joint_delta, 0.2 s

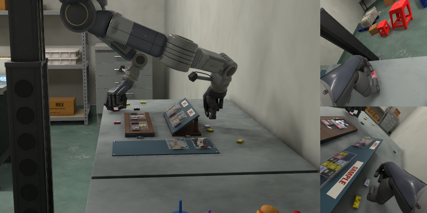R joints 11 69 -92 56 105 -55 -60, 513 60 32, 0 -1 -100, -7 100 -1, 17, tips 17 25 106, 17 69 108, 7 44 74, -10 40 66, -21 39 60. L joints 94 84 -130 99 100 -81 -145, 169 389 1, -1 0 -100, 84 54 0, 11, tips 17 -28 107, 17 -65 108, 7 -44 74, -10 -40 66, -21 -39 59. Torso joints 570. Base. Camera 191 -1601 407, 8 98 -19, 100 -8 0

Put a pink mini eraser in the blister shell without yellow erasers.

R500500500500500500500499t500500500m500500499r500500500l500500500 L500500500500500500500501t500500499i500503499m500500500r500500500l500500500
